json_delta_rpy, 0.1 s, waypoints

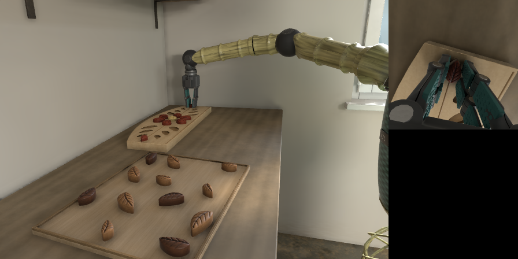R 878 -701 49, 1 0 -100, -100 6 -1, 21. Base. Camera 465 766 362, 25 -92 -29, -97 -26 -2

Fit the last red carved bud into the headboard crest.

{"arm": {"position": {"x": 0.4, "y": -0.5, "z": -1.5}, "rotation": {"roll": 0.0, "pitch": 0.1, "yaw": 0.0}, "grip": 0.28}, "base": {"forward": -0.1, "left": 0.0, "turn_left": 0.0}}
